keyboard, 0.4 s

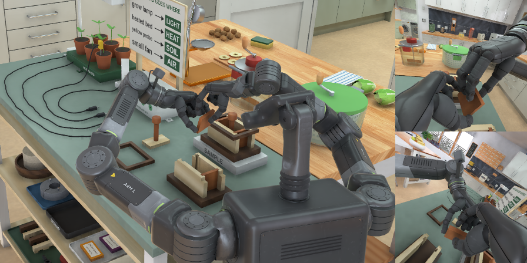R 62 734 1475, -32 94 8, -75 -31 58, 22, tips 15 28 125, 24 65 125, 6 65 125, -10 40 66, -21 39 60. L 51 767 1495, 64 65 -42, -64 14 -76, 36, tips 15 -11 125, 16 -79 125, 7 -45 62, -10 -43 56, -22 -41 51. Base. Camera 947, 2 47 88, 100 -5 0

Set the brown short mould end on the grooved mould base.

R> x16 thumb 1 13 -2 index -2 -6 -1 middle -1 -6 -2 L> x15
